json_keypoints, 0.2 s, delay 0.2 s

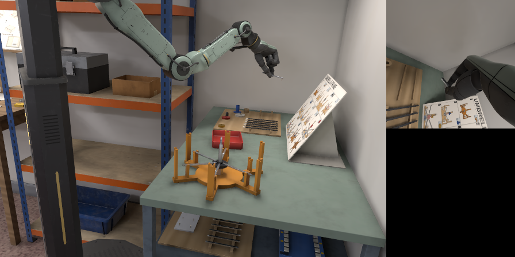R 857 -13 244, 26 -33 -91, 95 27 18, 0, tips 19 47 148, 22 67 150, 8 54 76, -13 51 67. Base. Camera -207 -1142 470, 47 82 -32, 87 -49 3
{"arm": {"points": [826.0, 26.1, 353.2, 847.9, -15.6, 242.4, 866.8, -10.2, 245.9], "thumb": [19.3, 46.8, 148.2], "index": [22.1, 67.0, 149.6], "middle": [8.0, 53.9, 76.3], "ring": [-13.4, 51.3, 66.9]}, "base": [0.0, 0.0, 0.000]}

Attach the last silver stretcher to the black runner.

{"arm": {"points": [745.7, -31.4, 344.2, 753.6, -78.0, 233.5, 773.0, -80.6, 237.8], "thumb": [21.0, 58.1, 144.2], "index": [23.7, 56.5, 145.8], "middle": [8.0, 53.3, 77.0], "ring": [-13.4, 51.3, 66.8]}, "base": [0.2, 0.0, 0.000]}
